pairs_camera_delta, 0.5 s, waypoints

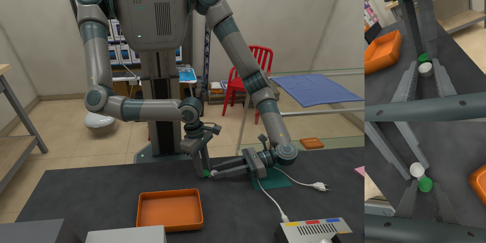R 83 188 758, 22 87 44, -63 47 -62, 30. L 130 192 756, -94 29 15, 2 -42 91, 31. Base. Camera 630, -3 -80 -60

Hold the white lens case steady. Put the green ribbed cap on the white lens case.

R: position x=+0 y=+1 z=+1 rotation rx=+0.2 ry=+8.1 rz=+6.1 grip=-3 | L: position x=+0 y=+0 z=+0 rotation rx=+0.0 ry=+0.0 rz=-0.1 grip=-10 | base forward=+0 left=+0 turn_left=+0.0
